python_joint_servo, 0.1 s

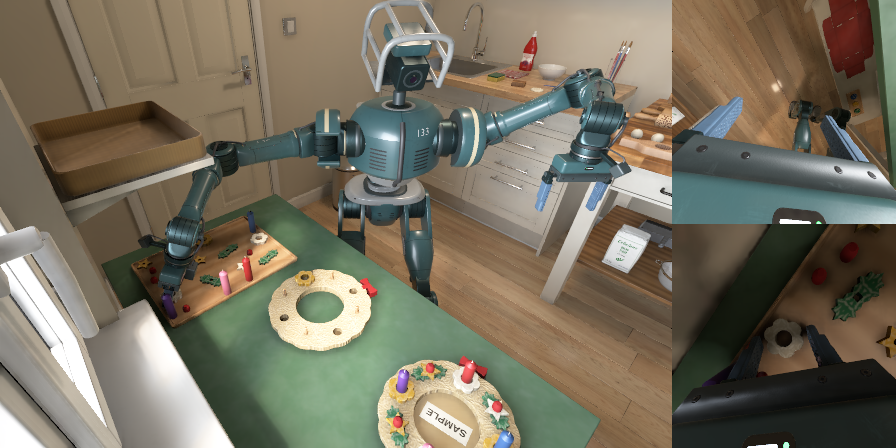R joints 88 70 -96 71 -110 83 -88, 471 -610 20, 0 -37 -93, -100 -2 1, 62. L joints -22 126 34 100 124 -91 28, 408 349 236, 0 0 -100, 0 -100 0, 110. Torso joints 261. Base. Camera 1138 -190 705, -82 0 -58, 0 100 -1
right.servo_j([1.538, 1.230, -1.671, 1.238, -1.924, 1.452, -1.539])
right.gripper.move(0.062)
left.servo_j([-0.377, 2.192, 0.598, 1.751, 2.158, -1.593, 0.488])
left.gripper.move(0.110)
torso.move(0.261)
base.move(0.000, 0.000, 0.000)

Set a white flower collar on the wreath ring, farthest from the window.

right.servo_j([1.536, 1.230, -1.671, 1.237, -1.924, 1.450, -1.538])
right.gripper.move(0.042)
